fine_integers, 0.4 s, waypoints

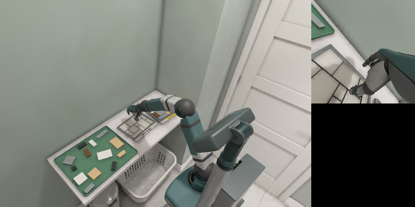R 692 4 66, 12 -13 -98, 98 17 10, 45, tips 15 6 124, 15 88 126, 7 43 73. Base. Camera -173 604 1109, 55 -52 -65, -64 -76 7
69159,445,6602,19152,22620,-373,4514,1505,569,12435,1533,8817,12558,653,4348,7301,0,0,0

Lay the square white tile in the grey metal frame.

63174,16178,7304,20397,23991,1549,4621,1510,465,12473,1540,8852,12553,653,4352,7445,-11,0,0
